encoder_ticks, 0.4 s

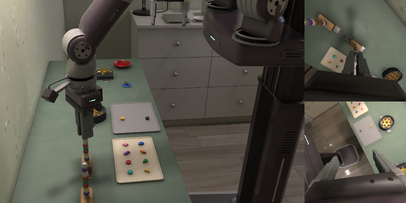R joints -13 -8 24 137 55 30 66, 280 -45 291, 6 43 -90, 98 -21 -4, 94. L joints 20 56 17 67 0 41 -167, 525 364 114, -1 0 -100, 55 -83 -1, 12. Torso joints 832. Base. Camera 423 1107 582, -8 -89 -46, -100 7 3
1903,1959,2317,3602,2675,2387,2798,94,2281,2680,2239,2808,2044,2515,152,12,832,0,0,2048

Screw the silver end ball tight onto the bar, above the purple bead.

1903,1959,2317,3602,2675,2387,2798,94,2281,2682,2238,2807,2044,2517,152,27,832,0,0,2048
